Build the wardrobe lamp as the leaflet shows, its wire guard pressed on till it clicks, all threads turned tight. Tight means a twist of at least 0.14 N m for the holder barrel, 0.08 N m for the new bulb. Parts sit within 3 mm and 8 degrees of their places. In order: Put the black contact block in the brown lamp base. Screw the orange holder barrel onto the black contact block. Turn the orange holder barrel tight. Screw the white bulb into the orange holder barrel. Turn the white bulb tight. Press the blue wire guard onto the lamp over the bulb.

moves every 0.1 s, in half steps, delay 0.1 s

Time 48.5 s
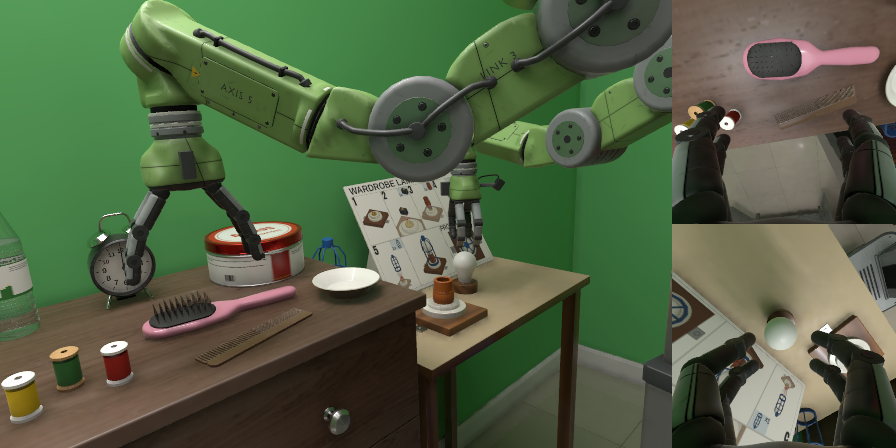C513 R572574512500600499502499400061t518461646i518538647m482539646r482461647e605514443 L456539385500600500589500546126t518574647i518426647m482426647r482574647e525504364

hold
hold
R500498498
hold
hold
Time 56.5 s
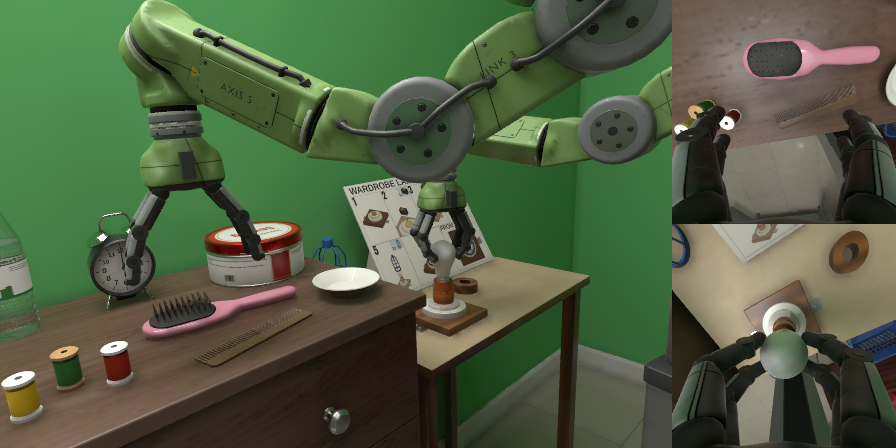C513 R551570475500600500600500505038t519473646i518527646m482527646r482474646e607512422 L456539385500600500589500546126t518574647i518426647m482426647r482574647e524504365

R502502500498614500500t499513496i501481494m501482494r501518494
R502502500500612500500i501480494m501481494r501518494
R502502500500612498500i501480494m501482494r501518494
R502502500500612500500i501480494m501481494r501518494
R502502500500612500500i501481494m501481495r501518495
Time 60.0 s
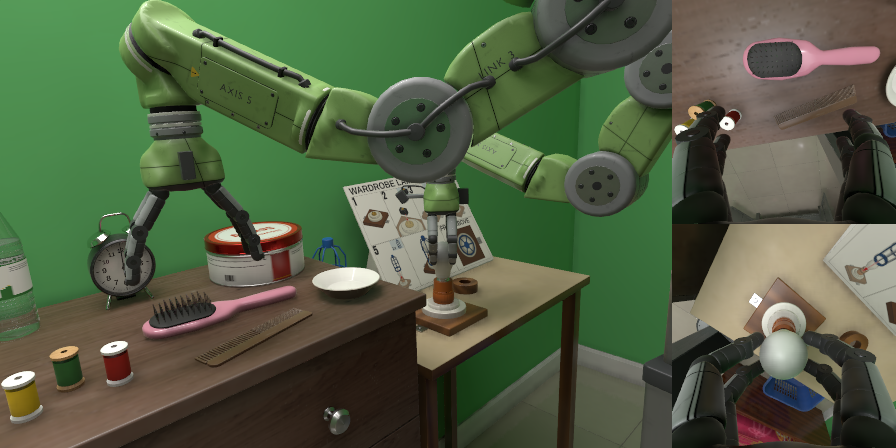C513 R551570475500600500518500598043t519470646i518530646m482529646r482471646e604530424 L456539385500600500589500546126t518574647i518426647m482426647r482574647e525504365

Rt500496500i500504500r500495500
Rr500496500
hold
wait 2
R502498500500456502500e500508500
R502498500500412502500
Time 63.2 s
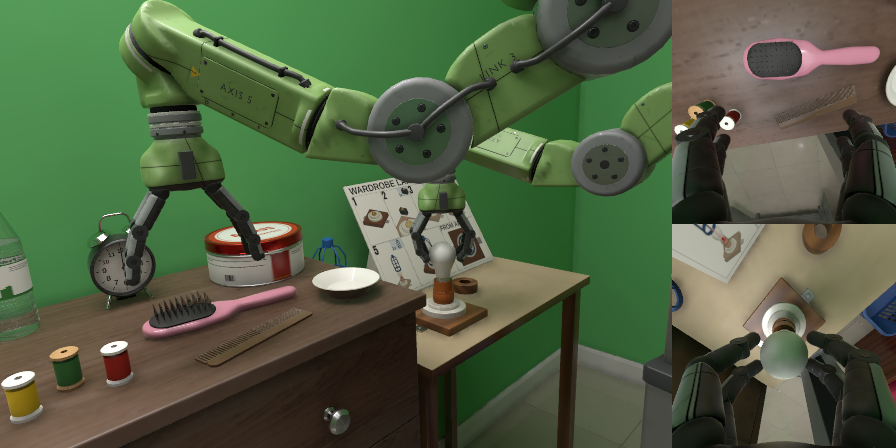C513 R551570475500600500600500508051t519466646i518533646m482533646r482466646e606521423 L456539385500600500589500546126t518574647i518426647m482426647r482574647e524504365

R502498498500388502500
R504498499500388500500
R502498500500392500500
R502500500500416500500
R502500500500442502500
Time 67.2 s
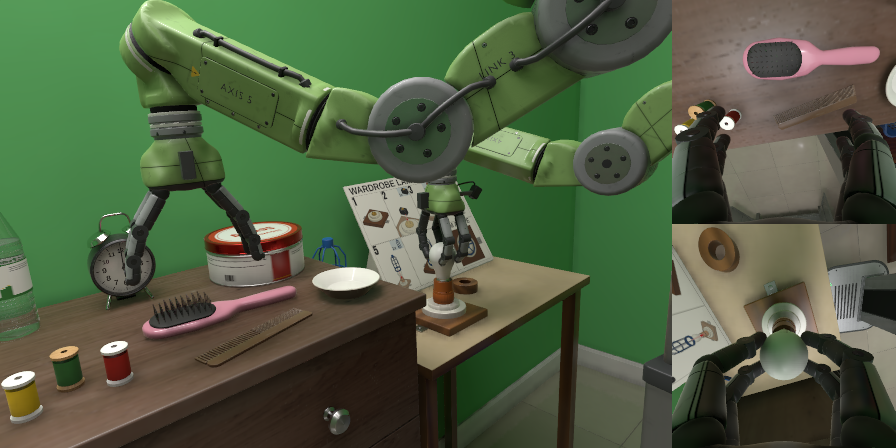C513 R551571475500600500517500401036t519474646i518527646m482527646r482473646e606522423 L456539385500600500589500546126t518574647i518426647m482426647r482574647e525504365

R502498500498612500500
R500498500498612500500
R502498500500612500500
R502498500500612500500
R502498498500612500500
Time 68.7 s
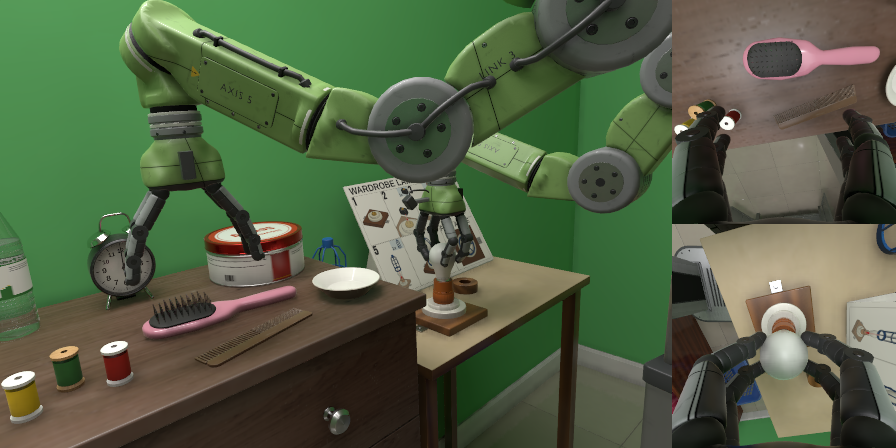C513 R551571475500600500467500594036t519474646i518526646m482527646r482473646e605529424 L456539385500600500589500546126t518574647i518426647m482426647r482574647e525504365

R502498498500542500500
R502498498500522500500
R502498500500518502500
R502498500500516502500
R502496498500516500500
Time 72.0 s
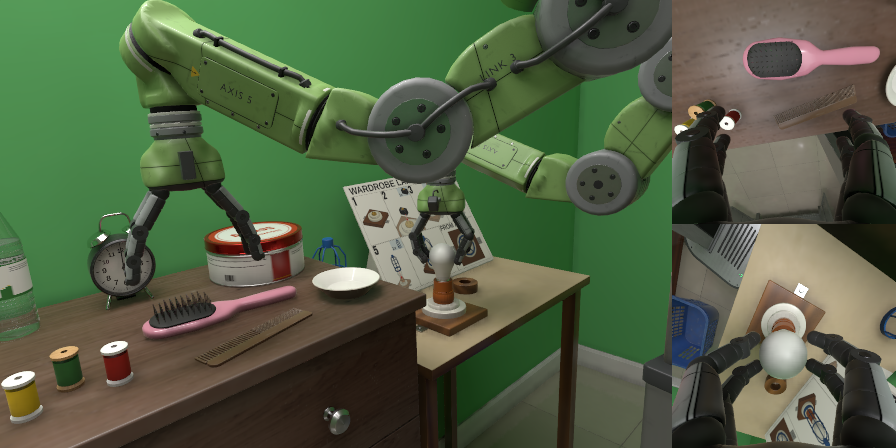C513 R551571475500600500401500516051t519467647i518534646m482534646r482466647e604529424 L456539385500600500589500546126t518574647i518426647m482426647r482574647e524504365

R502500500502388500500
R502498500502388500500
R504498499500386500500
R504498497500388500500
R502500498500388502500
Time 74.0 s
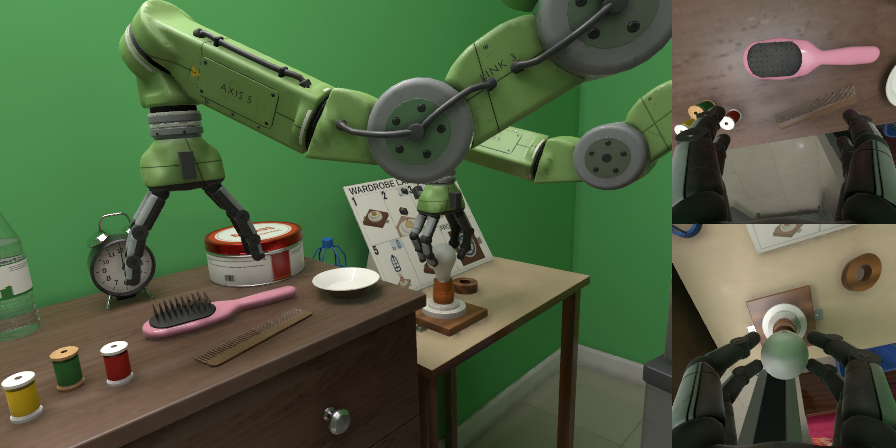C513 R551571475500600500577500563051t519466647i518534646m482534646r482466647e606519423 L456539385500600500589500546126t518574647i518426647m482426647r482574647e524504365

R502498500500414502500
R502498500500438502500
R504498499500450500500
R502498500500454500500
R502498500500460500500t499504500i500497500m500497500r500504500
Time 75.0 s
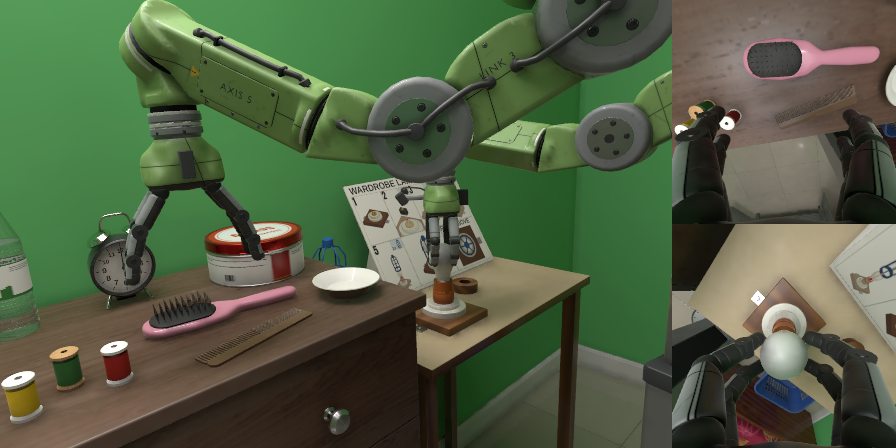C513 R551571475500600500508500600041t518472647i518529646m482530646r482471647e606513422 L456539385500600500589500546126t518574647i518426647m482426647r482574647e524504365

Rt500501500i500500501m500499500r500501500
Rt500507498i500493499m500491498r500509498
Rt500513496i500486496m500483496r500518495
Rt500516495i500480493m500479494r500522493
Ri500481494
hold
Rr500520494
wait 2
R502498500500544500500
R502498500500588500500
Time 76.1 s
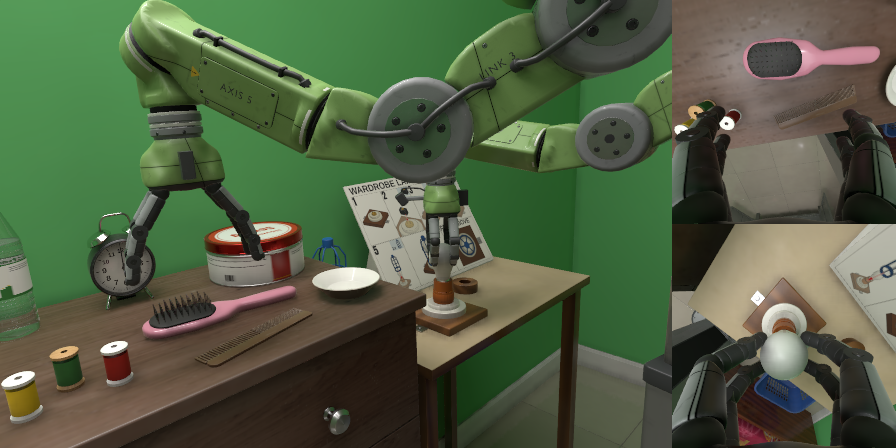C513 R551571475500600500519500598035t519475646i518526646m482528646r482473646e606513422 L456539385500600500589500546126t518574647i518426647m482426647r482574647e524504365

R502498500500608500500
R502498500500610500500
R502498500500610500500
R502498500500610500500
R502498500500612500500
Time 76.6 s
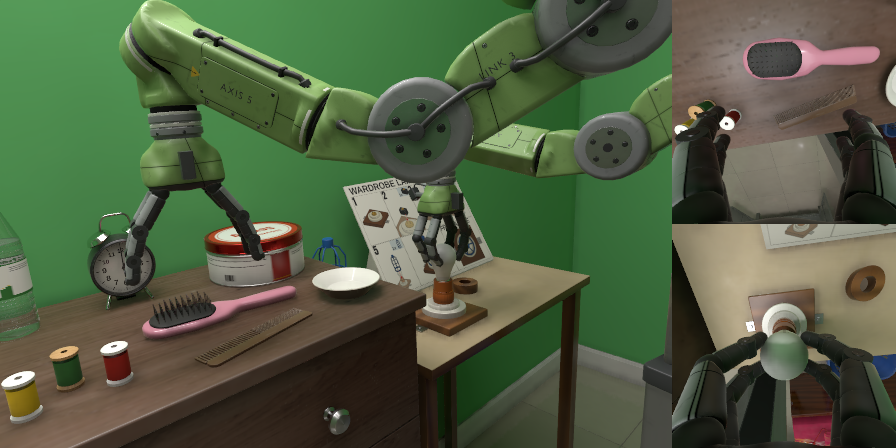C513 R551571475500600499592500540035t519475646i518526646m482528646r482473646e606517423 L456539385500600500589500546126t518574647i518426647m482426647r482574647e524504365

R502498500500612500500
R502498500500610500500
R502498500500610500500
R502498498500610500500
R502498498500610500500
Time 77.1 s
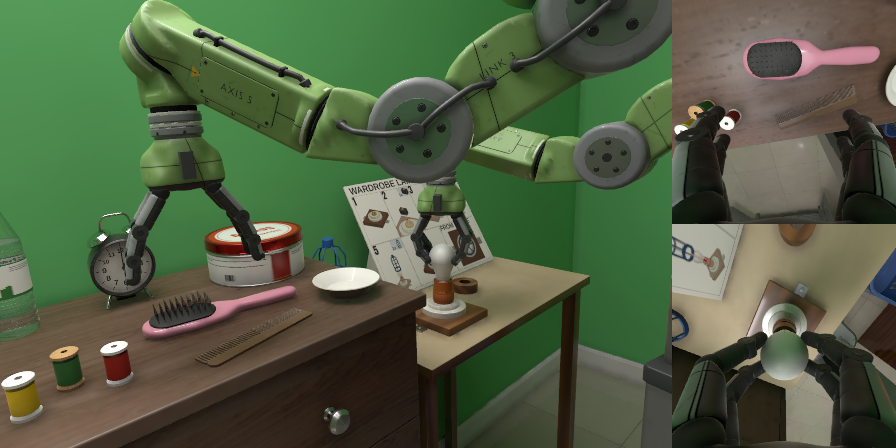C513 R551572475500600500584500446035t519475646i518526646m482528646r482473646e606520423 L456539385500600500589500546126t518574647i518426647m482426647r482574647e525504365

R500498500500610500500
R500498500500612498500
R500498498500612498500
R500498498500610500500
R500498500500610500500
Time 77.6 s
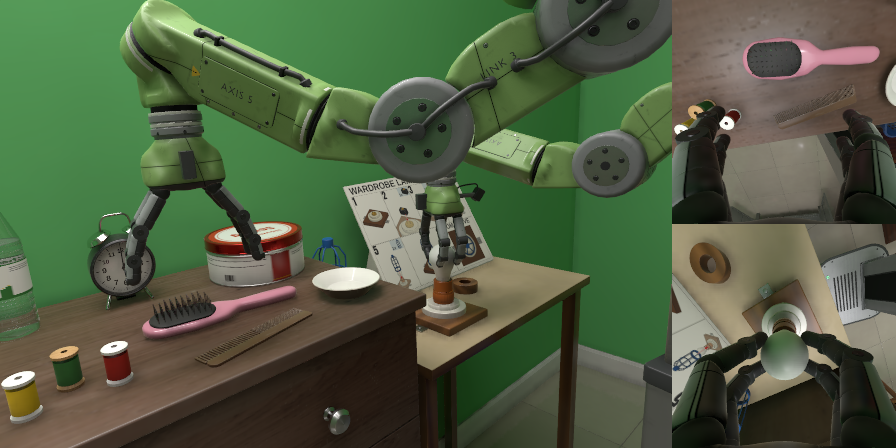C513 R551572475500600500502500400035t519475646i518527646m482528646r482474646e606523423 L456539385500600500589500546126t518574647i518426647m482426647r482574647e524504365

R500498500498610500500
R500498500500610500500
R500498500500610500500
R500498500500610500500
R500498500500610500500
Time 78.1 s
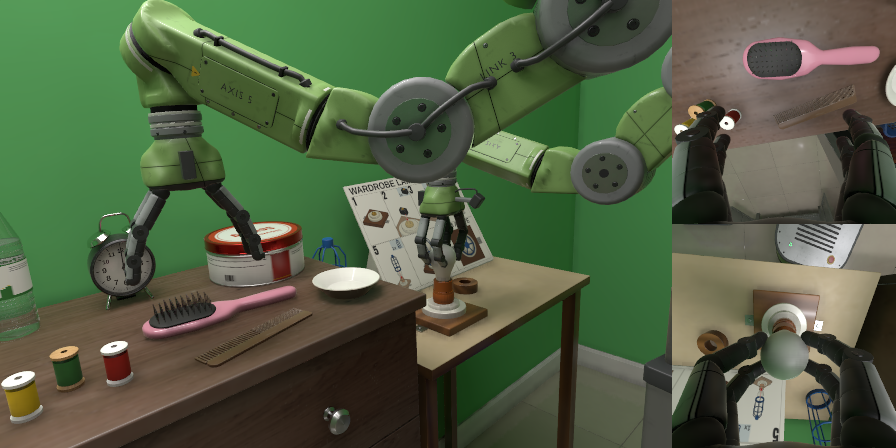C513 R551572475500600500418500443035t519475646i518527646m482528646r482474646e605526423 L456539385500600500589500546126t518574647i518426647m482426647r482574647e524504365

R500498500500612500500
R500498502500612500500
R500498502500610500500
R500498502500610500500
R500498502500610500500
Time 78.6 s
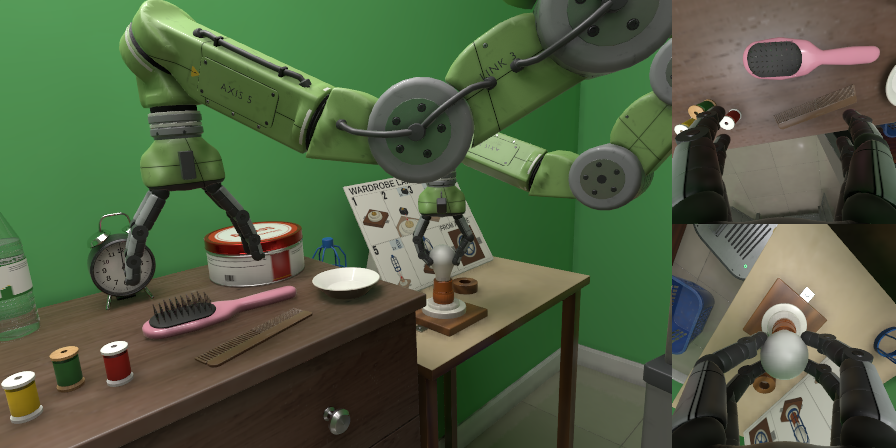C513 R551572475500600500407500536035t519475646i518526646m482528646r482473646e605528424 L456539385500600500589500546126t518574647i518426647m482426647r482574647e524504365

R500498502500610500500
R500498502500610500500
R502498502500608500500
R502498502500594500500
R502498502502576500500
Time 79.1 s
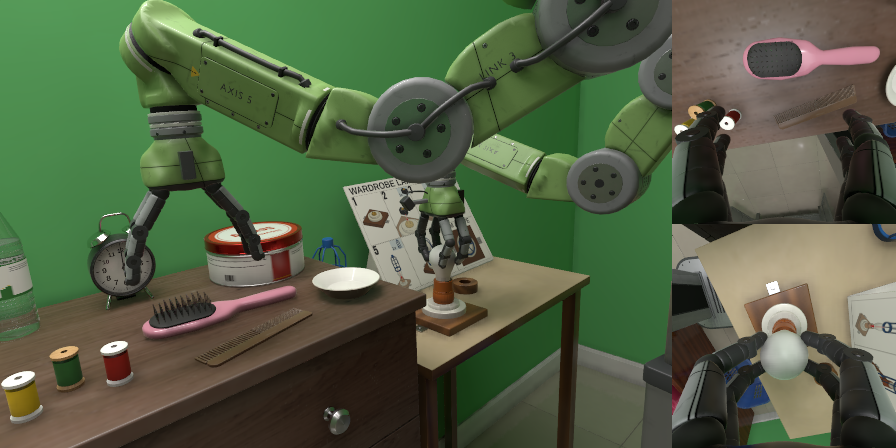C513 R551572475500600499474501597035t519475646i518526646m482527646r482473646e604529424 L456539385500600500589500546126t518574647i518426647m482426647r482574647e524504365

R502498502502554500500
R502498502500536502500
R502498502500520502500
hold
hold
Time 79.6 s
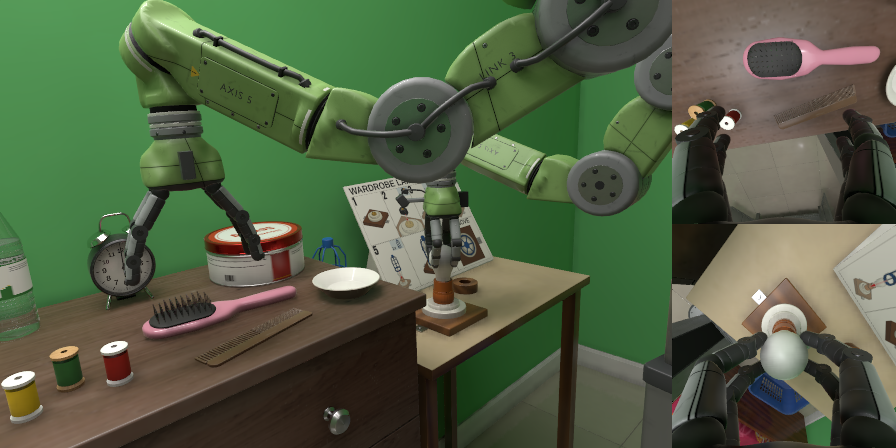C513 R551572475500600500502500600035t519475646i518526646m482527646r482474646e605530424 L456539385500600500589500546126t518574647i518426647m482426647r482574647e524504365

hold
Rt500507499i501491498m501490498r501510498
Rt500499500i500499500m500499500r500501500
Ri500501500m500501500r500499500
R502498500500502500500t500499500i500502500m500502500r500499500
Rt500499500i500502500m500502500r500499500
Rt500498500i500503500m500503500r500499500
Rt500494500i500506500m500505500r500495500
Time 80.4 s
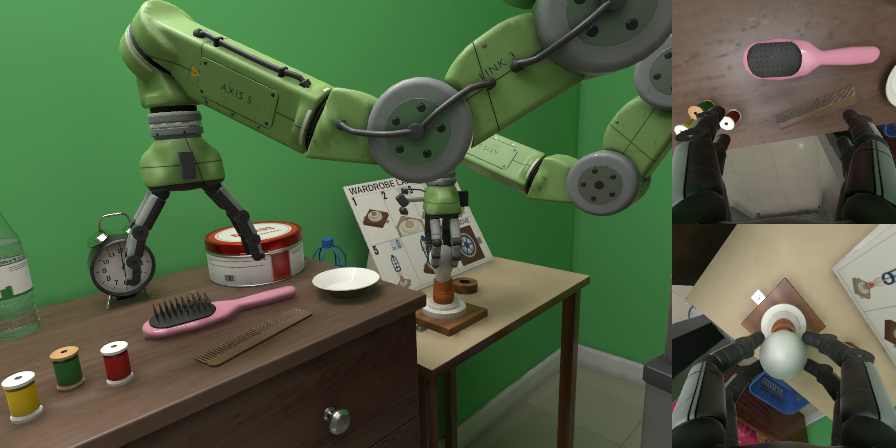C513 R551572475500600500503500600042t519471647i518529646m482530646r482470647e605530424 L456539385500600500589500546126t518574647i518426647m482426647r482574647e524504365

Ri500505500m500504500r500495499
Rr500496500
Rt499499500r500499500
R502488500500494500500t499503500i500497500m500497500r500503500
R502466500500486498500t500508498i500490498m500490498r500511498
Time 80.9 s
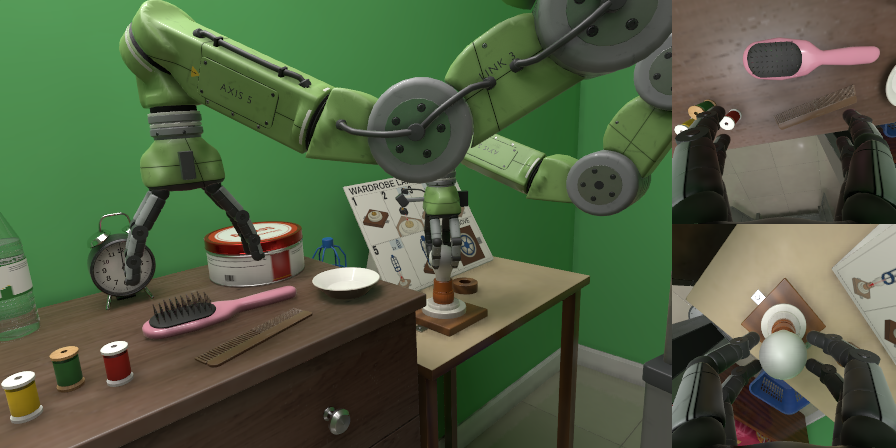C513 R551571475500600500502500600050t518466647i518533646m482533646r482466647e604529424 L456539385500600500589500546126t518574647i518426647m482426647r482574647e525504365

R494444503501472496500t500502500i500498500m500498500r500502500
R479428507501458492500i500502500
R453428520502440489500m500504501
R420440533504424487500
R397454543506412487500t500499500i500501501
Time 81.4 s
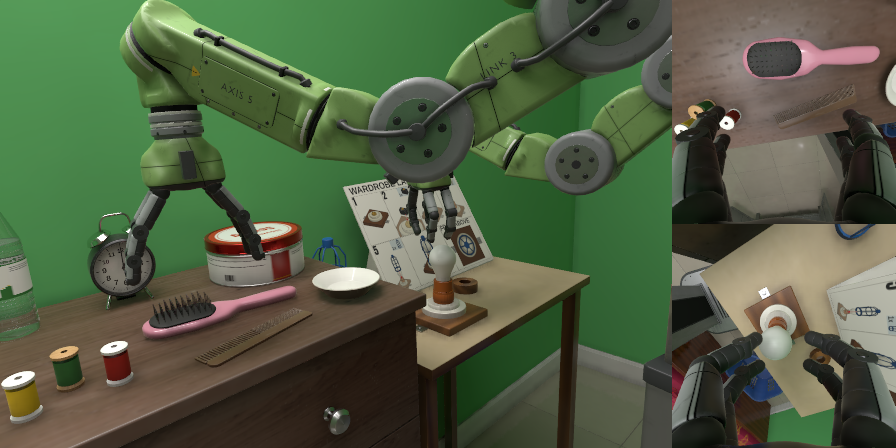C513 R542556480507600503460500592047t518469647i518531646m482531646r482468646e593519431 L456539385500600500589500546126t518574647i518426647m482426647r482574647e525504365

R388464548510406488500
R386474548513402492500
R386478547513400494500
R386482547516402497500
R386488547516408499500
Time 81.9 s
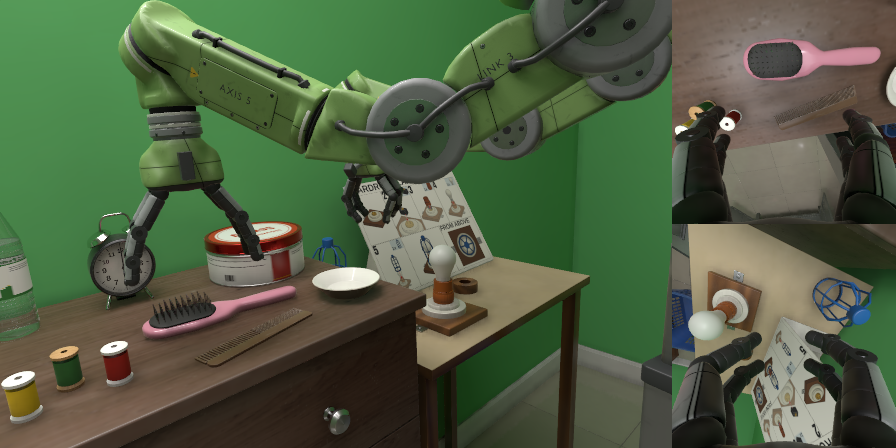C513 R512549493508598519405502530048t518468647i518532647m482532647r482468646e571505440 L455539385500600500589500546126t518574647i518426647m482426647r482574647e525504364

R392500546515416504500
R400514544513428506500
R424528534509448507500
R458538519507470505500
R487534506503486506500
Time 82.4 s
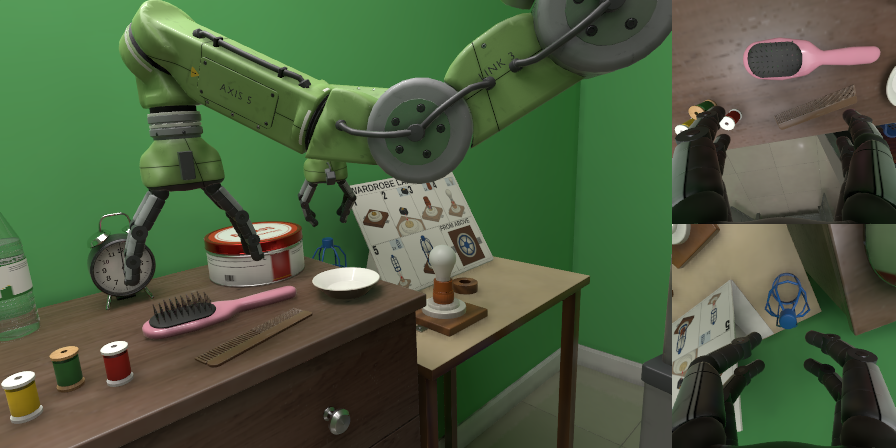C513 R490554503495596528403502477048t518468647i518532647m482532647r482468646e560493445 L455539385500600500589500546126t518574647i518426647m482426647r482574647e525504364

hold
R504504499501498504500
hold
Re502490498
hold
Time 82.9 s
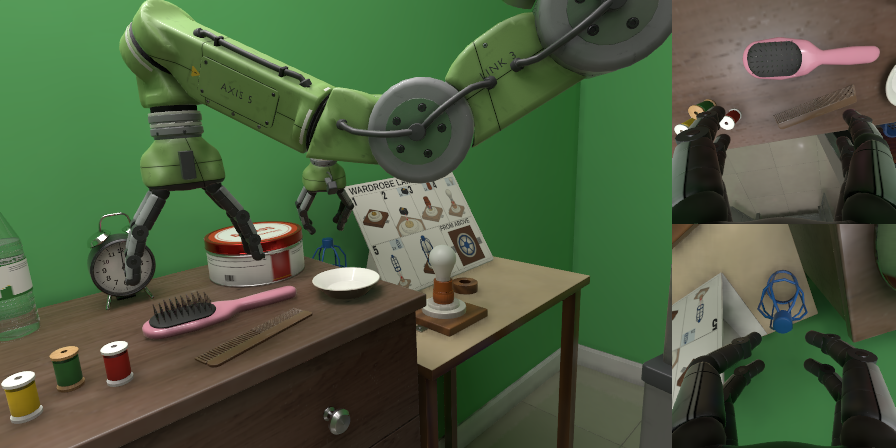C513 R490556503492596528403500474048t518468647i518532647m482532647r482468646e561494445 L456539385500600500589500546126t518574647i518426647m482426647r482574647e525504364

hold
hold
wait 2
R504496497
R504496497
R504496499
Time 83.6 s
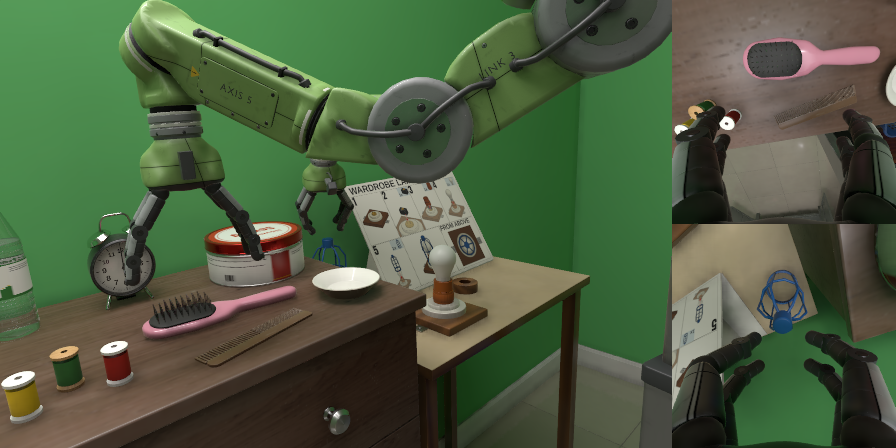C513 R490556503492596528403500474048t518468647i518532647m482532647r482468646e561494445 L456539385500600500589500546126t518574647i518426647m482426647r482574647e525504364

hold
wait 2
R506516497t500501500i500499500r500501500
R508534499t500510498i500485497m500486497r500514497
R506540499t500503500i500497500m500498500r500502500
R504530499t500507499i500491498m500491499r500509499
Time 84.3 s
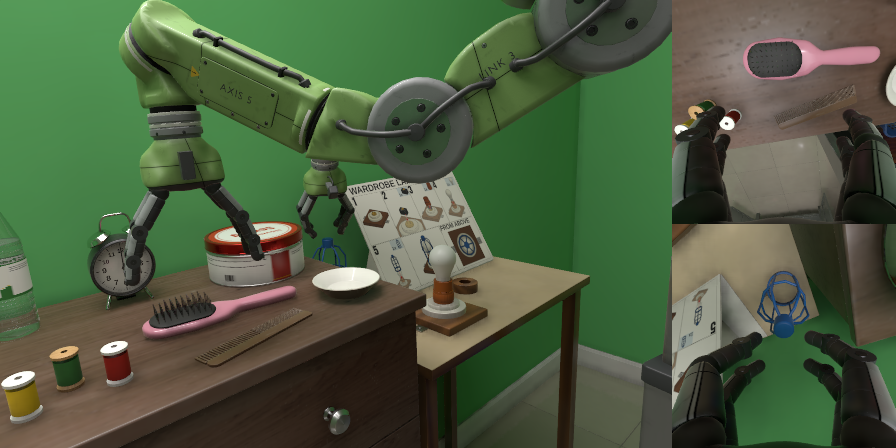C513 R490561503492596528403500474035t518473646i518525646m482525645r482475645e561495445 L456539385500600500589500546126t518574647i518426647m482426647r482574647e525504364

R504518497t500498501i500504501m500503501r500497501
hold
Rm500504501r500496501
Rt500503500i500497500m500498500r500502500
Rt500505500i500495500m500496500r500504500
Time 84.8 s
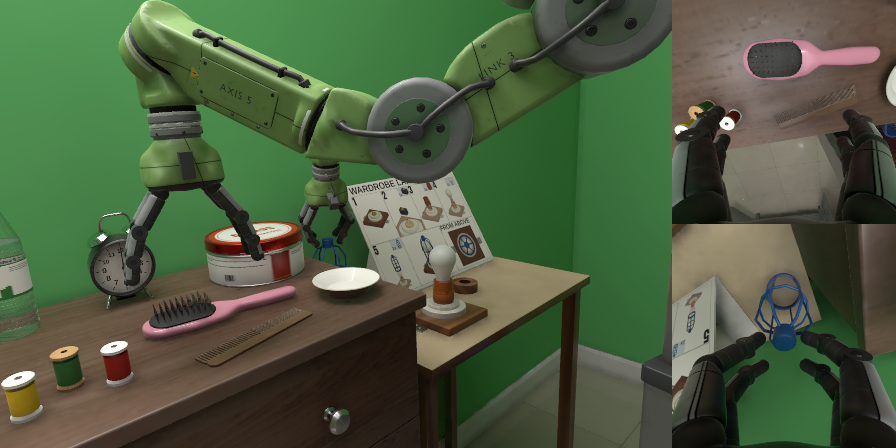C513 R490564503492596528403500474039t518472647i518527647m482527646r482473646e561495445 L455539385500600500589500546126t518574647i518426647m482426647r482574647e525504364

Rt500505500i500495500m500495500r500504500
Rt500505500i500495500m500496500r500504500
Rt500505500i500495500m500496500r500504500
Rt500505500i500495500m500496500r500504500
Rt500505500i500495500m500496500r500504500
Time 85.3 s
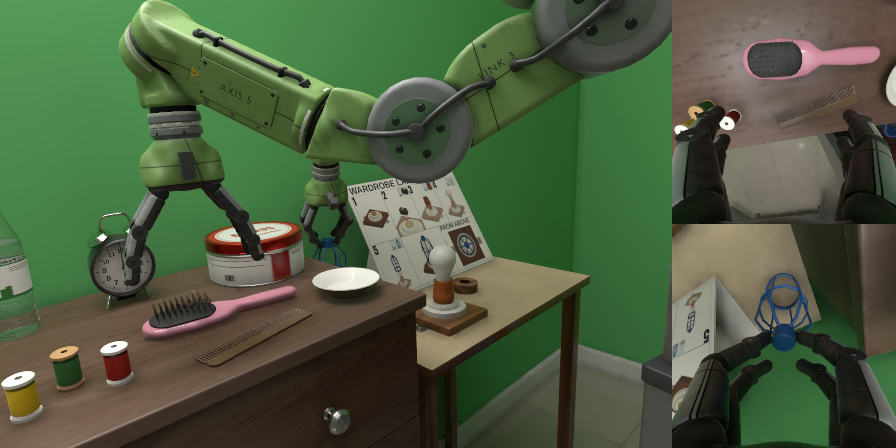C513 R490564503492596528403500474024t518480647i518521647m482521646r482479646e561495445 L455539385500600500589500546126t518574647i518426647m482426647r482574647e525504364

Rt500501499i500499499m500496500r500504500
Ri500499499m500496500r500504500
Rt500500499m500496500r500504500
Ri500499500m500496500r500504500
Rm500496500r500504500
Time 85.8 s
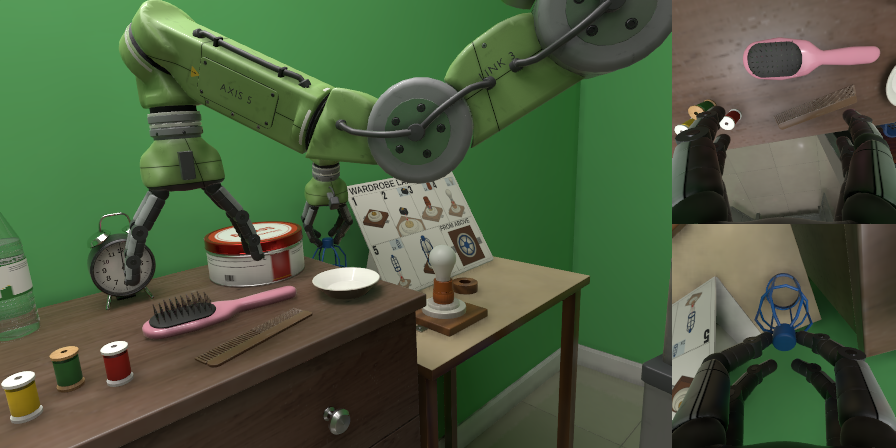C513 R490564503492596528403500474024t518481646i518521647m482515646r482485646e561495445 L455539385500600500589500546126t518574647i518426647m482426647r482574647e525504364

Rm500496500r500504500
Rm500496500r500504500
Rm500496500r500504500
Rm500496500r500504500
Rm500495500r500504500
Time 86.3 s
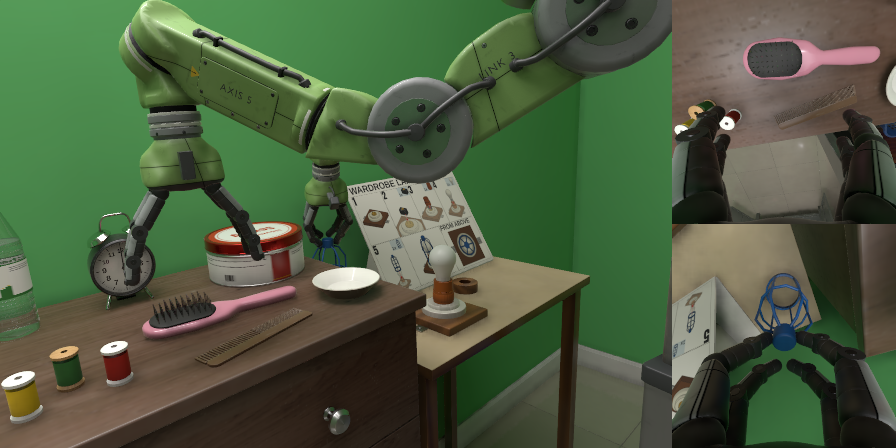C513 R490564503492596528403500474024t518481646i518521647m482509646r482491646e561495445 L456539385500600500589500546126t518574647i518426647m482426647r482574647e525504364

Rr500504500
Rt500506498i500489497m500491496r500509496
Rt500520491i500470486m500474483r500527483
Rt500531483i500456472m500460468r500540468
Rt500534480i500454468m500458464r500542464
hold
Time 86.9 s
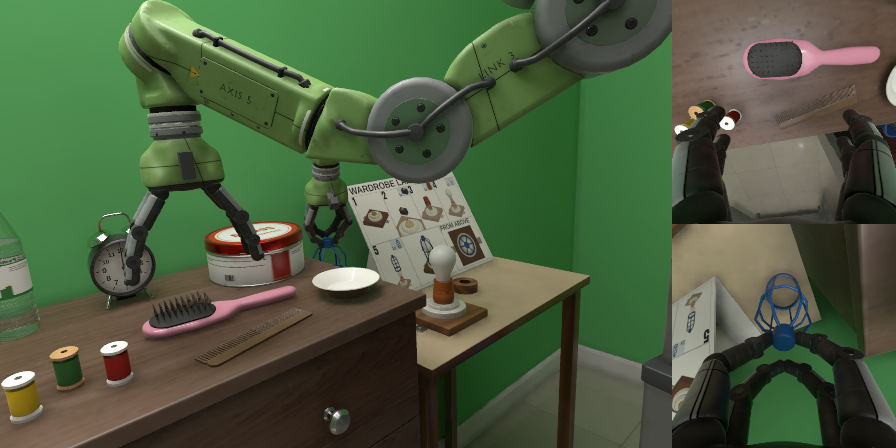C513 R490564503492596528403500474018t518484645i518518646m482504645r482495645e561495445 L455539385500600500589500546126t518574647i518426647m482426647r482574647e525504364

hold
R508476497502498500500r500541466
R517452493502496500500
R540430484500490500500
R569420473500484500500
R588412466500478500500
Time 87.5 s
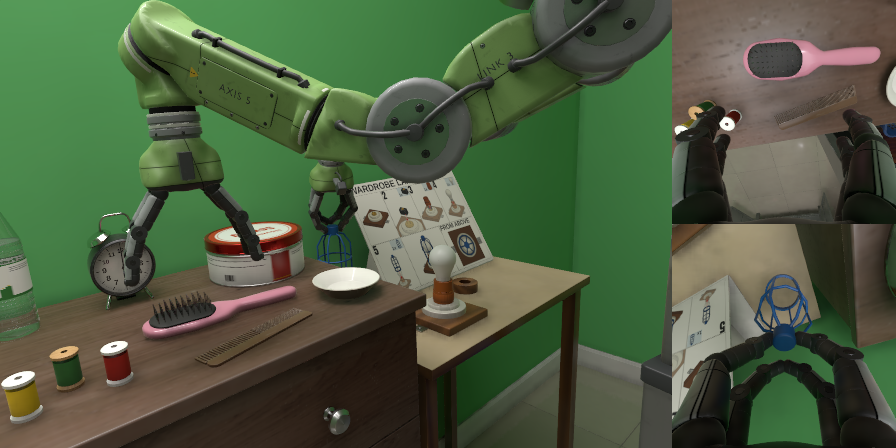C513 R497552500490595528405500468018t518484645i518518646m482504645r482495645e569503441 L455539385500600500589500546126t518574647i518426647m482426647r482574647e525504364

R593410463500476500500
R595412463500474498500
R595416461500472498500
R595416461500472498500
R597418462497472496500
